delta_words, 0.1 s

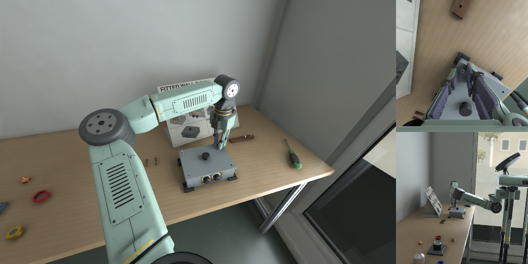R 93 408 458, 0 100 0, 72 0 -70, 20. Base. Head -16 37. Camera 491, 0 61 79, 100 0 0

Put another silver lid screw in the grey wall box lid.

R right 4 up 13 away 4 tipaway 3 tipright 1 B500500500 E500500
